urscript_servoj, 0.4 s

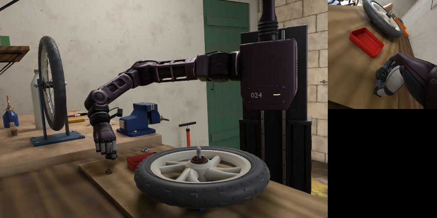R joints 107 85 -127 84 131 -54 -73, 415 -423 29, 0 0 -100, 61 79 0, 19, tips 13 17 91, 14 60 92, 6 38 53, -8 36 47, -18 35 43. Torso joints 636. Base. Camera 1036 119 278, -87 -48 -12, -48 88 -6
servoj([1.8639, 1.4862, -2.2124, 1.4686, 2.2923, -0.9340, -1.2751])
rq_move(196)
set_thumb([0.013, 0.017, 0.091])
set_index([0.014, 0.060, 0.092])
set_middle([0.006, 0.038, 0.053])
set_ring([-0.008, 0.036, 0.047])
set_little([-0.018, 0.035, 0.043])
set_torso([0.636])
set_base([0.000, 0.000, 0.0000])

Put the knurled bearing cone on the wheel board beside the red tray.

servoj([1.8086, 1.4813, -2.2237, 1.4234, 2.3447, -0.8864, -1.3350])
rq_move(244)
set_thumb([0.014, 0.025, 0.088])
set_index([0.016, 0.050, 0.088])
set_ring([-0.008, 0.035, 0.048])
